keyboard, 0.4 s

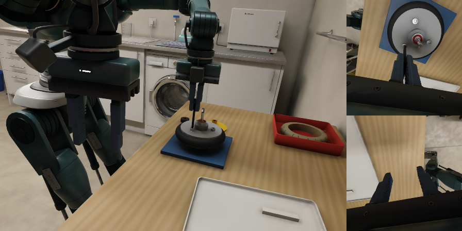R -101 178 322, -2 100 0, -98 -1 19, 49. L 74 229 625, -1 100 -1, 98 0 -20, 5. Base. Camera 371, 2 38 92, 100 -6 0

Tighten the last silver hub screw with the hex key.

L> a3 w3 e50 x5
